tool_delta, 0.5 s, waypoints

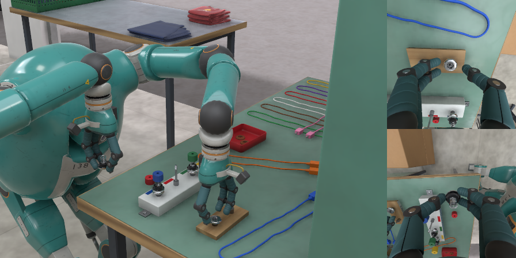R -209 580 1039, 1 100 0, -77 0 64, 21, tips 0 -19 145, 12 19 146, -12 20 146. L 50 656 954, 1 100 -1, -65 0 -76, 40, tips 0 29 145, 12 -28 147, -12 -28 147. Base. Camera 704, 0 42 91, 100 0 0

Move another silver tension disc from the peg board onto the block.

R500499500500500500485t500510496i500492497m500491497 L498501512500500500499t500499500i500501500m500502500 B499500500
